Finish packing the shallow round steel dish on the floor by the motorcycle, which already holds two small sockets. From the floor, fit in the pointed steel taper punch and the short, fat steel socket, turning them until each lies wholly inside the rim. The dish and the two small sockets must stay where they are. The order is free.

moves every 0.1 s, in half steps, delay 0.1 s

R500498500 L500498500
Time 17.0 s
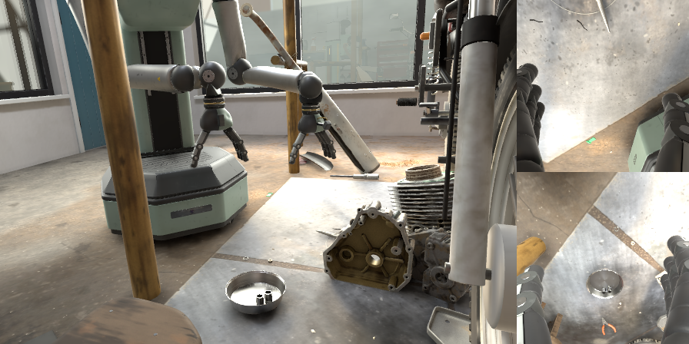C515 R468556503500600500592500540126t500425645i523574647m500574647r477574647e386493539 L542569548500600500408500460126t500576645i523426647m500426647r477426647e482496603

Li500498499r500498499
Li500490495r500490495
Li500486493r500486493
Li500480489r500480489
Li500484491r500484491
Li500487491r500487491
Li500491492r500491492
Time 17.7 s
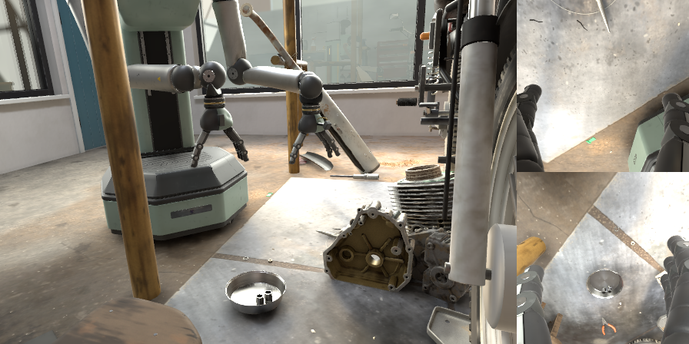C515 R468556503500600500592500540126t500425645i523574647m500574647r477574647e386493539 L542569548500600500408500460126t500576645i523407637m500426647r477407637e482496603

hold
hold
R492496498498500500500 L498496500t500496500m500504500
R480492493496500502500 L498494500t500493500m500508500
R458482487494500504500 L500492500t500490500i500499500m500510500r500499500
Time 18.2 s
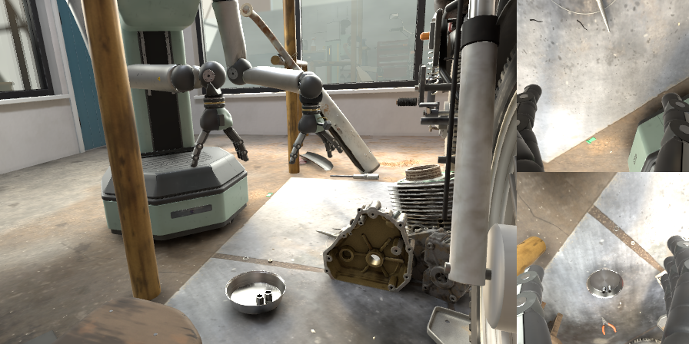C515 R468556503500600499592501540126t500425645i523574647m500574647r477574647e386493539 L542569548500600500408500460126t500575645i523398629m500427647r477398629e482496603

R435474478490500506500 Lt500489500m500510500
R415466472488500508500 L498498500t500490500m500510500
R401460465484500512500 Lt500492500m500511500
R395456463484500512500 Lt500494500m500511500
R393456463484500512500 Lt500494500m500511500
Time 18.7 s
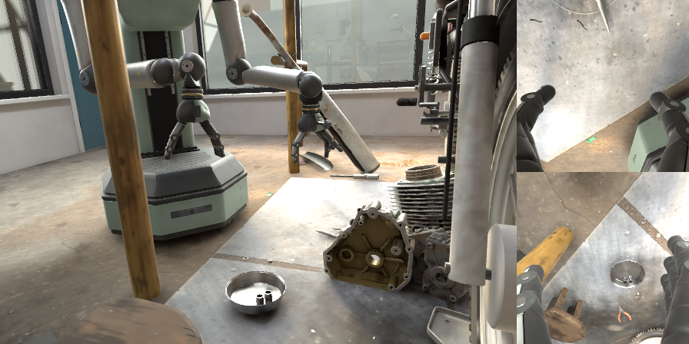C515 R449548496494599489591510540126t500425645i523574647m500574647r477574647e371496539 L542568548500600500408500460101t500561646i523397629m500442647r477397629e481496602

R393456463482500513500 Lt500494499m500511500
R393458463482500513500 Lt500493499m500511500
R393456461484500512500 Lt500492499m500511500
R393458463484500512500 Lt500492500m500512500
R393456463482500513500 Lt500491500m500512500
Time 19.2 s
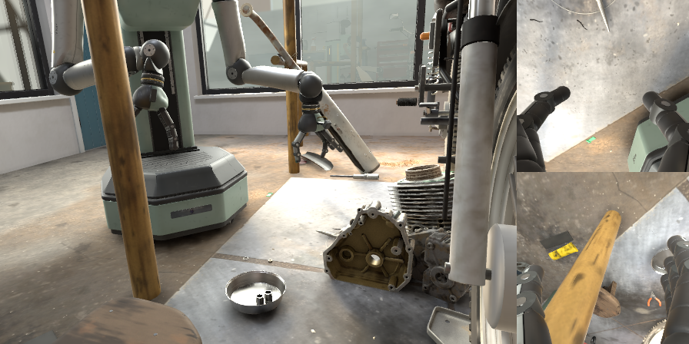C515 R420536486484595473589526537126t500425645i523574647m500574647r477574647e349494538 L542568548500600500408500460076t500552645i523397629m500458647r477397629e481496602

R395456463482502513500 Lt500491500m500512500
R395458463484502512500 Lt500491500m500511500
R393458461484500512500 Lt500491500m500506500
R399460465484500512500 Lt500490500m500504500
R411464469484500510500 Lt500489500
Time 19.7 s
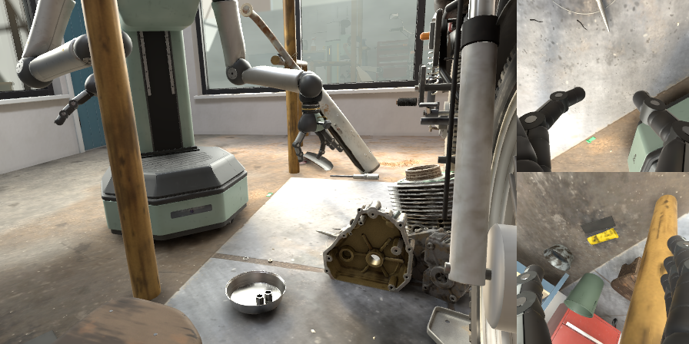C515 R390525475474587458586541531126t500425645i523574647m500574647r477574647e325486537 L542568548500600500408500460049t500541645i523397629m500474647r477397629e481496602

R435472476488500508500 Lt500488500
R458482485494500506500 Lt500496499m500507498
R476490493496500504500 Lt500486496i500503502m500523492r500503502
Lt500498500i500501500m500499500r500501500
R498498500 Lt500498500i500500499m500496501r500500499
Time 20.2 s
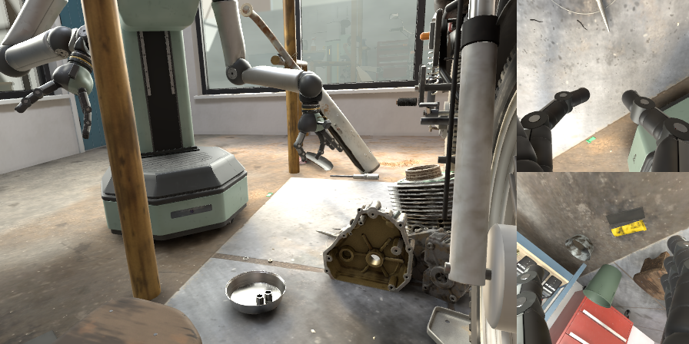C515 R374518469469581450583549527126t500425645i523574647m500574647r477574647e312478536 L542568548500600500408500460029t500529644i523398630m500482645r477398630e481496602

Lt500500502i500498498m500487504r500498498
hold
L500498500i500500501r500500501
L500496494498502500500i500499500m500499500r500499500
L502494484496506498500
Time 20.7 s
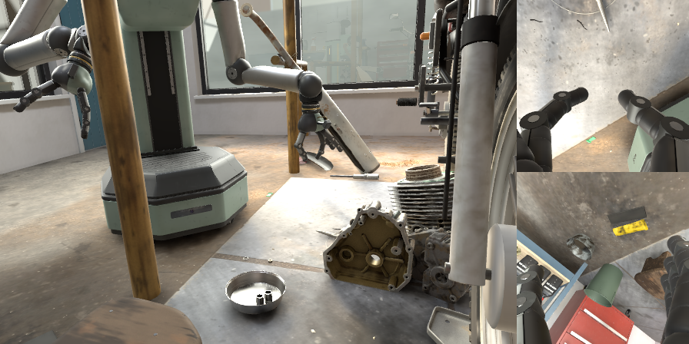C515 R374518469469581450583549527126t500425645i523574647m500574647r477574647e312477536 L542568548500600500408500460032t500526645i523397629m500476647r477397629e481496602

L505492472496510498500
L505490462494512498500
L505486452492516496500
L506484442490520494500
L506480434488524494500e532494489
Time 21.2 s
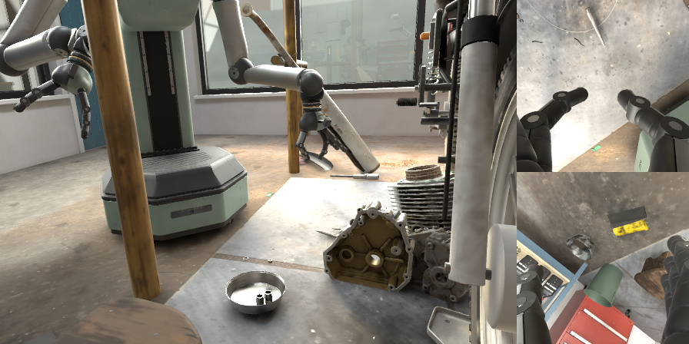C515 R374518469469581450583549527126t500425645i523574647m500574647r477574647e312478536 L543566539502600495405501470031t500525645i523397629m500476647r477397629e485495600

L504476428488526494500e536494485
L502474422486530494500e539492481
L498474418486534494500e541490481
L496470416486536492500e543488479
L492468416486540490500e545486479
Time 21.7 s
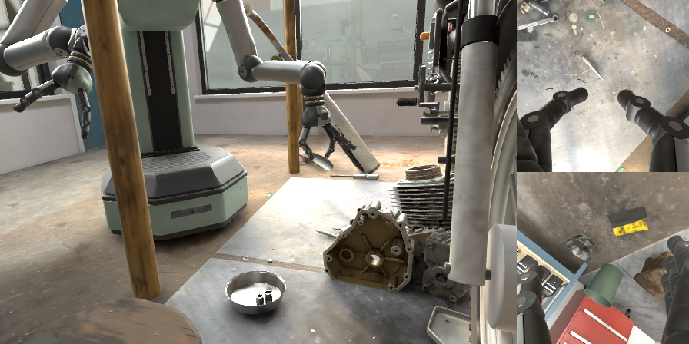C515 R374518469469581450583549527126t500425645i523574647m500574647r477574647e312477536 L544560518505598483400505496031t500525645i523397629m500476647r477397629e494493596

L488470418486542490500e549484479
L484470422488544490500e553480478
L482472427490546490500e555476476
L482476435490546490500e555472478
L482482445492550490500e555468480
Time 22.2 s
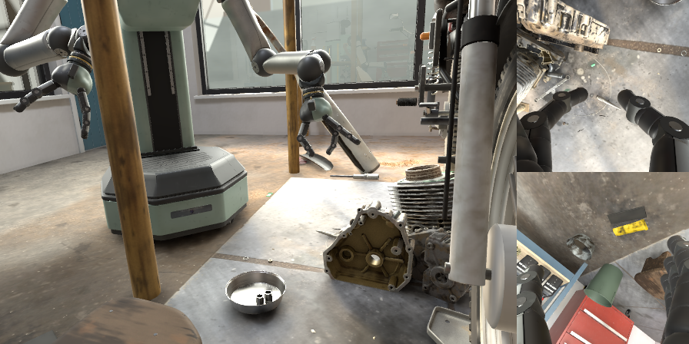C515 R374518469469581450583549527126t500425645i523574647m500574647r477574647e312478536 L540552496506595470408516535031t500525645i523397629m500476647r477397629e508489590

L483486457496554488500e555466480
L483494471498558484500e555464482
L482500483501568482500e552464486
L484508496503576478500e548464487
L488514508505582476500e546462489
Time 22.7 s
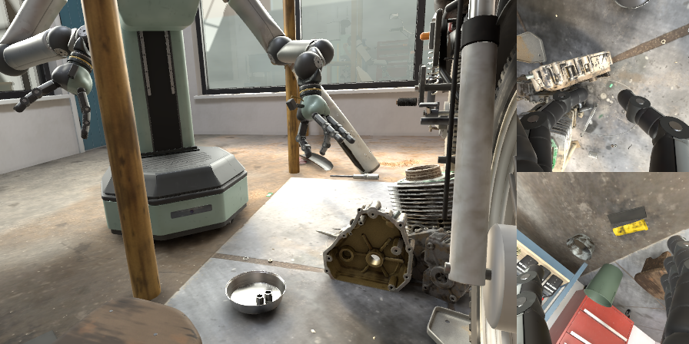C515 R374518469469581450583549527126t500425645i523574647m500574647r477574647e312477536 L535550485501594467442528577031t500525645i523397629m500476647r477397629e523479585

L495520520509586474500e546458491
L505524534511586476500e544456493
L511528544511586478500e542456495
L513520542511588478500e540456493
L509504524507590478500e537456483
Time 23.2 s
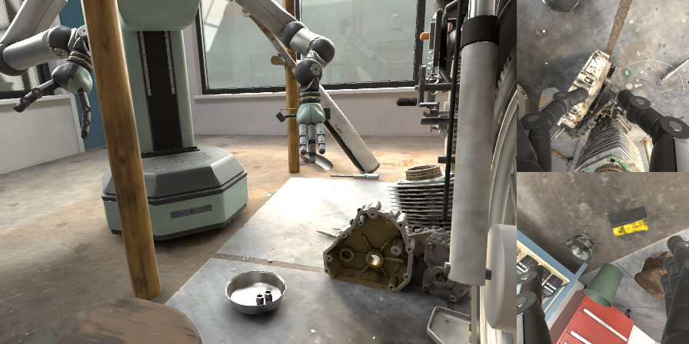C515 R374518469469581450583549527126t500425645i523574647m500574647r477574647e312477536 L535558493499597476531523592031t500525645i523397629m500476647r477397629e537465583

L500486498503592480500e529456475
L491472478499594480500e525454467
L487466472497592480500e523452465
L489466476497592480500e521452467
L494468484497592480500e521452471
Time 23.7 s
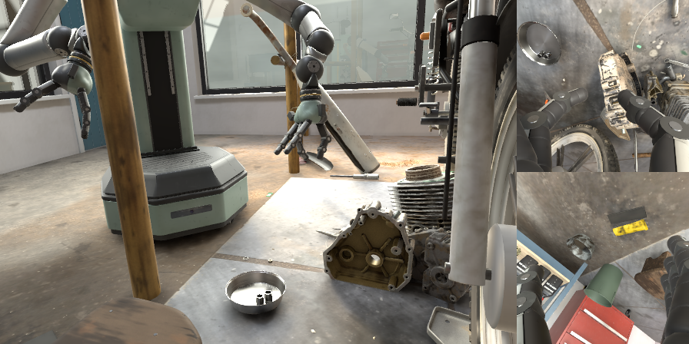C515 R374518469469581450583549527126t500425645i523574647m500574647r477574647e312477536 L534554491499597477590511542031t500525645i523397629m500476647r477397629e543455577

L500470492499590480500e519450475
L504472498501586480500e517450476
L510474504501584482500e517450478
L516476512503582482500e516450484
L518476517505578482500e514448488
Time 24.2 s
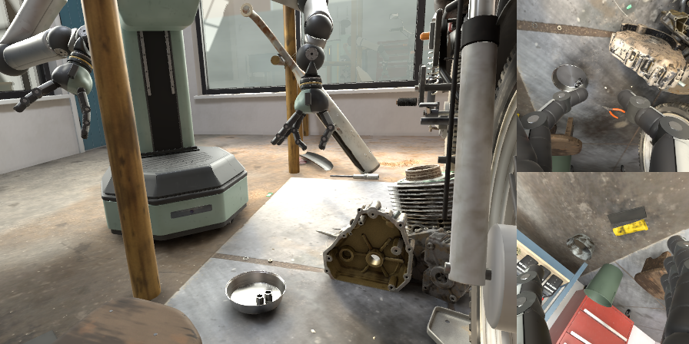C515 R374518469469581450583549527126t500425645i523574647m500574647r477574647e312477536 L534546490498597478591493460031t500525645i523397629m500476647r477397629e549441570

L521478521504574484500e512450488
L525478527504572484500e512452492
L529480531506570486500e510456494
L529480533506566488500e510456498
L529482533506560488500e508458498
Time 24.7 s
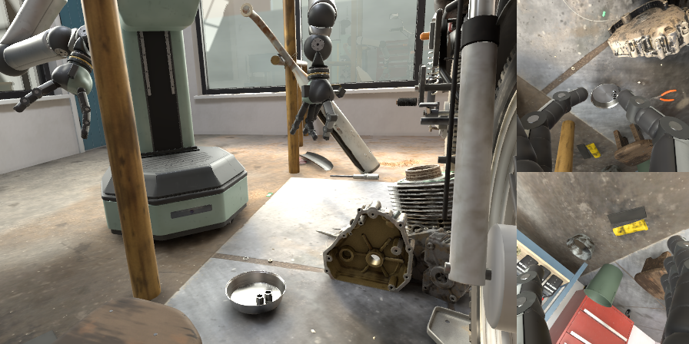C515 R374518469469581450583549527126t500425645i523574647m500574647r477574647e312477536 L541541496499599484541486410031t500525645i523397629m500476647r477397629e553428569

L531482537508558490500e506460498
L531482537508554492500e506464504
L529482537506550494500e506464504
L527482537506548494500e504462504
Re504502502 L527482537508544494500e504468504
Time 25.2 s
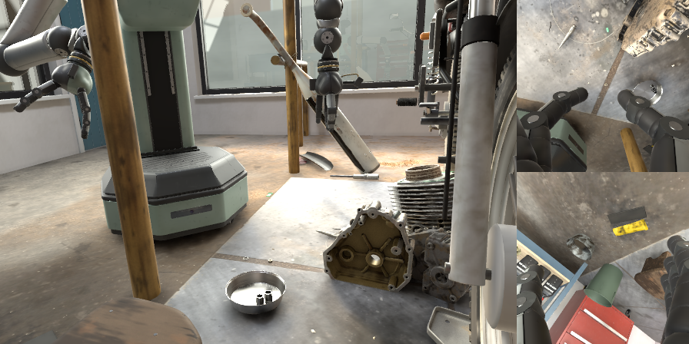C515 R374518469469581450583549527126t500425645i523574647m500574647r477574647e312478536 L549536506500600490488490401031t500525645i523397629m500476647r477397629e555417570

L525486537508540496500e504476502
L523488535506536498500e504476506
L521484531504532498500e502474508
Re498492496 L517486529504528500500e502480504
L513490526506524500500e500484502
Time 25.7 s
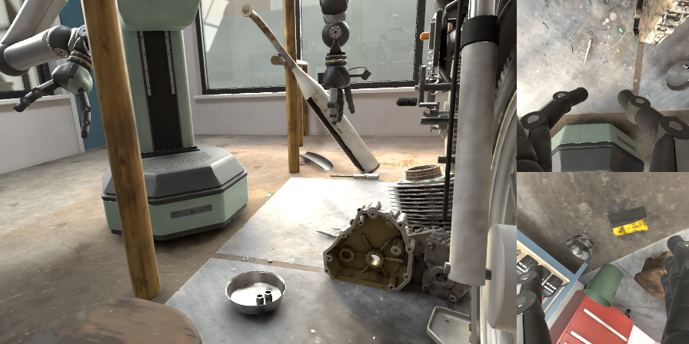C515 R374518469469581450583549527126t500425645i523574647m500574647r477574647e312477536 L557532516500600496450497414031t500525645i523397629m500476647r477397629e556407573

L513492522504520500500e500486502
L509490518504518500500
L508492516502514500500
L506494512502510500500
L504496510502506500500
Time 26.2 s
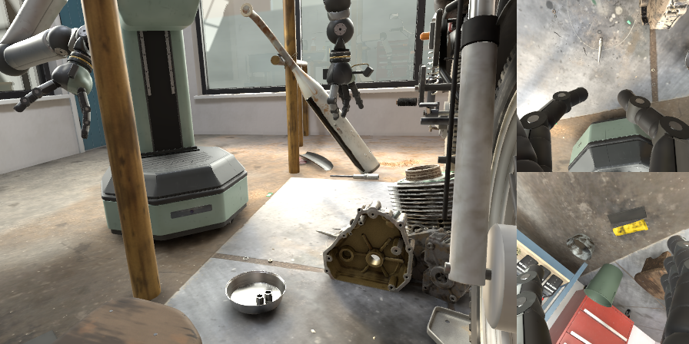C515 R374518469469581450583549527126t500425645i523574647m500574647r477574647e312477536 L559531521500600499436499423031t500525645i523397629m500476647r477397629e556405574

hold
L500498502
hold
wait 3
L500496502
hold
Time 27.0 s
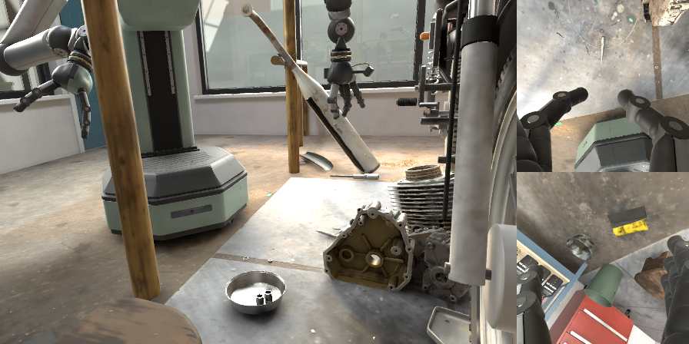C515 R374518469469581450583549527126t500425645i523574647m500574647r477574647e312477536 L560530522500600500434500424031t500525645i523397629m500476647r477397629e556404575

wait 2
R500500500 L498500500
R500506500e504512500 L498506500e498504496
R500514500e502520500 L500512500e498512496
R498520502e502526500 L500518502e500520500
R498526502e502528500 L498524500e500528500
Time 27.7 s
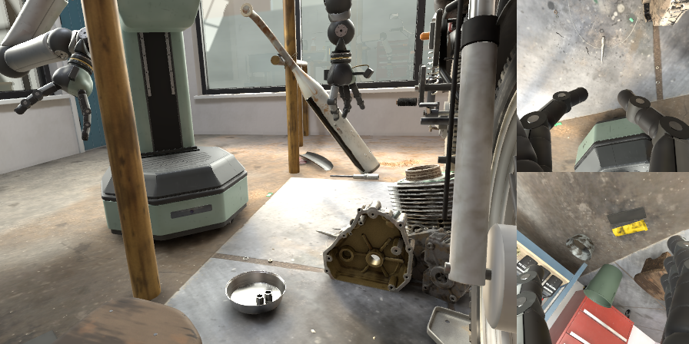C515 R374520469469581450583549527126t500425645i523574647m500574647r477574647e312479536 L560532523500600500435500424031t500525645i523397629m500476647r477397629e556406575

R498532500e502536500 L498532500e500534498
R500538500e502542500 L500538500e500540498
R500544500e502544498 L500542500e500544498
R500550502e500540496 L500548502e500548496
R498550502e498538496 L500548502e498546496
